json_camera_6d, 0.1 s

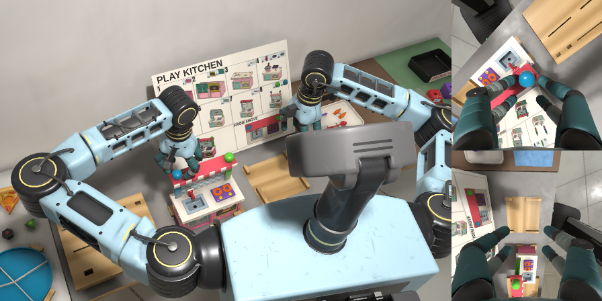R 186 -43 1162, -7 60 79, 46 73 -51, 51, tips 19 -34 130, 19 34 131, -19 34 131, -19 -34 131. L -115 40 1113, -7 60 80, -97 -24 10, 32, tips 18 24 131, 19 -24 131, -19 -24 131, -19 24 131. Base. Camera 1109, 7 -60 -80
{"right": {"position": [0.186, -0.043, 1.162], "rotation": [0.886, -0.325, 0.330, 0.457, 0.728, -0.512], "gripper": 0.051, "thumb": [0.019, -0.034, 0.130], "index": [0.019, 0.034, 0.131], "middle": [-0.019, 0.034, 0.131], "ring": [-0.019, -0.034, 0.131]}, "left": {"position": [-0.115, 0.040, 1.113], "rotation": [-0.252, 0.763, -0.595, -0.965, -0.241, 0.099], "gripper": 0.032, "thumb": [0.018, 0.024, 0.131], "index": [0.019, -0.024, 0.131], "middle": [-0.019, -0.024, 0.131], "ring": [-0.019, 0.024, 0.131]}, "base": [0.000, 0.000, 0.000]}

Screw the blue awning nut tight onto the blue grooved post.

{"right": {"position": [0.186, -0.043, 1.162], "rotation": [0.886, -0.325, 0.330, 0.457, 0.727, -0.512], "gripper": 0.052, "thumb": [0.019, -0.034, 0.130], "index": [0.019, 0.035, 0.131], "middle": [-0.019, 0.035, 0.131], "ring": [-0.019, -0.035, 0.131]}, "left": {"position": [-0.127, 0.040, 1.111], "rotation": [0.356, 0.762, -0.541, -0.932, 0.248, -0.264], "gripper": 0.032, "thumb": [0.018, 0.023, 0.131], "index": [0.019, -0.025, 0.131], "middle": [-0.019, -0.024, 0.131], "ring": [-0.019, 0.024, 0.131]}, "base": [0.000, 0.000, 0.000]}
